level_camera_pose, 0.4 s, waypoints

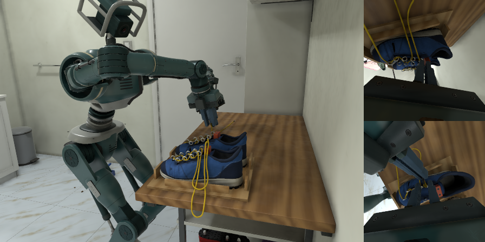R 98 285 998, 25 96 15, 87 -15 -47, 18. L 114 293 1026, 9 62 -78, 78 -53 -33, 4. Base. Camera 435, -1 27 96, 100 3 0
R525571500525596515587485453018 L528573507509562422578447467004 B500500500

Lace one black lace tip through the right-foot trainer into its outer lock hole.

R525571499525595516587485452000 L528574506509562422578447467000
